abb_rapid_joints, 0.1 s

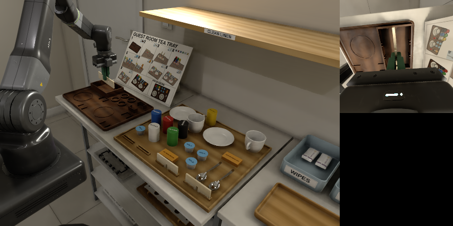R joints -35 51 71 4 56 -51, 574 298 942, 1 7 -100, 99 -10 0, 4. Torso joints 508. Base. Camera -119 -700 1459, 66 54 -52, 65 -76 4
MoveAbsJ [-35.2,50.6,70.9,3.5,55.7,-51.0], vmax, fine, tool0;
g_MoveTo 4.0;
Set_torso [508.0];
Set_base [0.0,0.0,0.0];

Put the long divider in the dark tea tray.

MoveAbsJ [-35.0,51.0,71.0,4.2,55.0,-51.6], vmax, fine, tool0;
g_MoveTo 0.4;
Set_base [0.1,-0.1,0.0];
